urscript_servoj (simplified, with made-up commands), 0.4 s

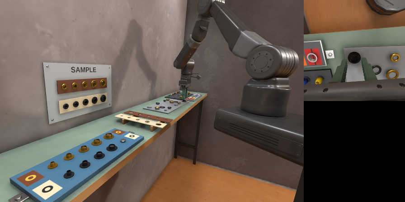R joints 5 56 79 0 45 -37, 602 -113 43, 0 0 -100, -53 85 0, 33. Torso joints 494. Base. Camera -217 654 244, 83 -51 -22, -51 -86 5
servoj([0.0867, 0.9760, 1.3773, -0.0044, 0.7868, -0.6374])
rq_move(179)
set_torso([0.494])
set_base([0.000, 0.000, 0.0000])

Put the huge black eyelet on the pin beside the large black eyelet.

servoj([0.0885, 0.9981, 1.3754, -0.0043, 0.7670, -0.6390])
set_base([0.000, 0.000, 0.0001])
